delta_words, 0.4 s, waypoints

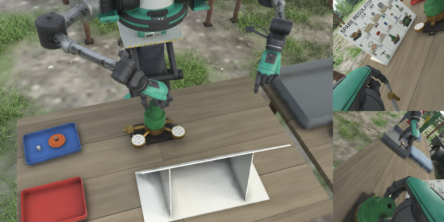R -7 820 717, -2 100 0, 96 2 29, 42, tips 15 17 125, 24 75 126, 5 74 126, -10 43 56, -22 41 51. L 382 841 857, 0 100 1, 32 -1 95, 43, tips 15 -8 124, 15 -86 125, 6 -45 63, -10 -43 56, -22 -42 51. Base. Camera 982, 3 76 64, 100 -4 0

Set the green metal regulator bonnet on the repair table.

R up 1 away 1 tipnear 1 cw 46 tipright 1 open 5t500498500i500503500m501504500r500497508l501498506 L up 1 tipaway 0 close 15t499487500i502513500m500500500r500500500l501501500 B500500500
